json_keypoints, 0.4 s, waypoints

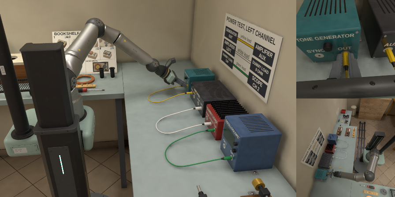R 382 -605 51, 0 -82 -57, -100 1 0, 11. Camera -948 -229 681, 88 -11 -47, -13 -99 0
{"arm": {"points": [382.1, -505.9, 118.7, 397.1, -604.9, 50.8, 366.0, -604.7, 50.8]}}

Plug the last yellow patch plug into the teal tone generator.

{"arm": {"points": [381.9, -505.0, 118.4, 403.7, -604.2, 50.7, 358.5, -604.0, 50.9]}}
